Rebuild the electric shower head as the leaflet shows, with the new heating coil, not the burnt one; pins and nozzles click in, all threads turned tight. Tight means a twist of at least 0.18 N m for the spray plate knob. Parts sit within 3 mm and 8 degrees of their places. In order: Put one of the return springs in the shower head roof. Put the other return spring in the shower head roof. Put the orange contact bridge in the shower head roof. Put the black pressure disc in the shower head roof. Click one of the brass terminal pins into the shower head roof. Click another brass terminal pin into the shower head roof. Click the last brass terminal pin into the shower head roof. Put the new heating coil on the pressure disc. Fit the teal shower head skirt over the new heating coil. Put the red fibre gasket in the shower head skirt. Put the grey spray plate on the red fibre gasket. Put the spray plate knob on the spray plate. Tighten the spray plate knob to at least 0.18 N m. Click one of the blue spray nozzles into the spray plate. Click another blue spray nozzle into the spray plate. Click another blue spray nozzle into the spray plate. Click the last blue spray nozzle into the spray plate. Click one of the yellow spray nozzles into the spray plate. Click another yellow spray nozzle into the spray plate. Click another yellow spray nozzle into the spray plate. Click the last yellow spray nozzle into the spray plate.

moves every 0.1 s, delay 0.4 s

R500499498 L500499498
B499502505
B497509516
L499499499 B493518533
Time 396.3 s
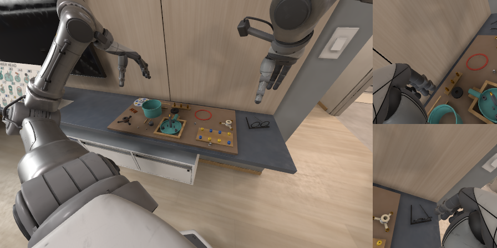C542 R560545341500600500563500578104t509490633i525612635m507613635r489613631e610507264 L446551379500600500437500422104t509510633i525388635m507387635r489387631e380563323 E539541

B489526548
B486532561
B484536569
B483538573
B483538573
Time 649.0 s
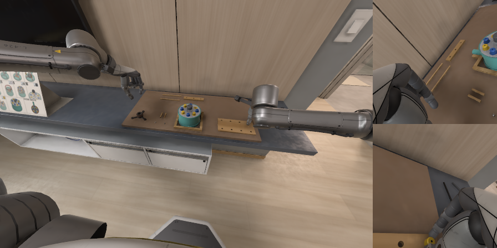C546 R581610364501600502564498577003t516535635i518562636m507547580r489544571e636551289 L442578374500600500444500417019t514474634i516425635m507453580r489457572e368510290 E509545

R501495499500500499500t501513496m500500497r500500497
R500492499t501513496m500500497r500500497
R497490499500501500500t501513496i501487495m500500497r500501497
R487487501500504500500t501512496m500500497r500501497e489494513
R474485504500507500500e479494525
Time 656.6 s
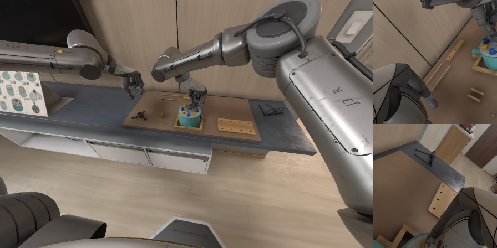C545 R513593376500600501599500486000t517543634i518555635m507547574r489544565e546515320 L442578375500600500444500417019t514474634i516425635m507453580r489457572e369510291 E509545

R519470478501477499500i499512500r500500503e529457483
R523472475500469500500e542459481
R524474476499465500500
R524477477499465500500
R523478477500466500500e558482480
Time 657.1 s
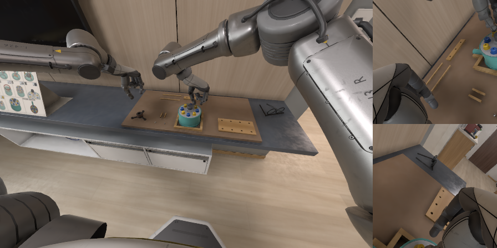C546 R516586372500600500600500498013t515530634i517572636m507547580r489544570e552500313 L442578374500600500444500417019t514474634i516425635m507453580r489457572e368510289 E509545

R523479476500468500500
R520487480499476500500
R514495486499485500500
R507500493
hold
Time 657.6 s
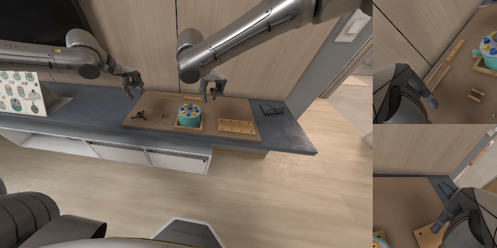C546 R528573360500600501583499556016t515528634i517574636m507547580r489544571e580486302 L442578374500600500444500417019t514474634i516425635m507453580r489457572e368510289 E509545

R501500499500500501500
hold
hold
hold
hold
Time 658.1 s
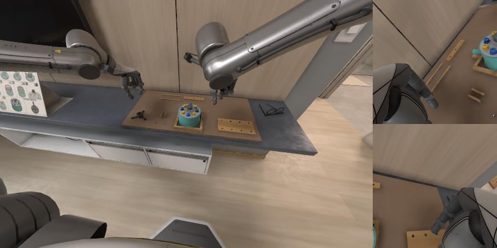C546 R532571356501600500571500571016t515528634i517574636m507547580r489544571e588486299 L442578374500600500444500417019t514474634i516425635m507453580r489457572e368510289 E509545

hold
hold
hold
hold
hold
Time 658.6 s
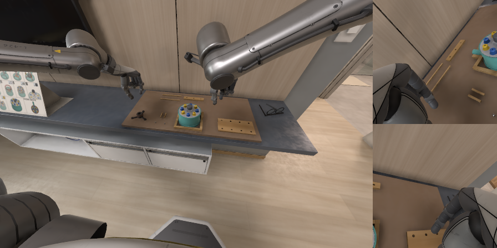C546 R532571356500600500571500571016t515528634i517574636m507547580r489544571e588486299 L442578374500600500444500417019t514474634i516425635m507453580r489457572e368510289 E509545

hold
hold
hold
hold
hold
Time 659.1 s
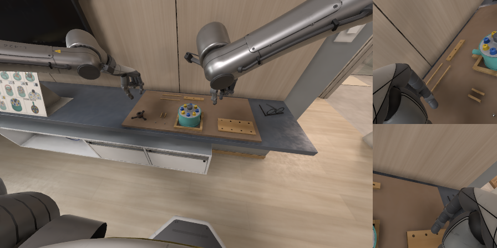C546 R532571356500600500571500571016t515528634i517574636m507547580r489544571e588486299 L442578374500600500444500417019t514474634i516425635m507453580r489457572e368510289 E509545

hold
hold
hold
hold
hold
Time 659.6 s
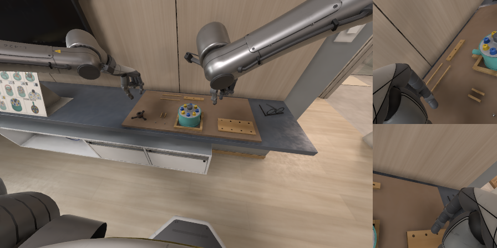C546 R532571356500600500571500571016t515528634i517574636m507547580r489544571e588486299 L442578374500600500444500417019t514474634i516425635m507453580r489457572e368510289 E509545

done
